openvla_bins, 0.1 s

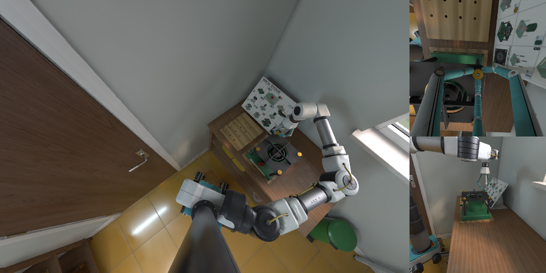R 503 -25 1016, 0 37 93, 98 -17 6, 21, tips 0 -17 199, 16 7 199, -14 9 199. Base. Camera 1138, -1 -37 -93

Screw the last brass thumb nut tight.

129 129 128 128 144 169 10 128 128 128 128 128 128 128 128 128 128 128 128
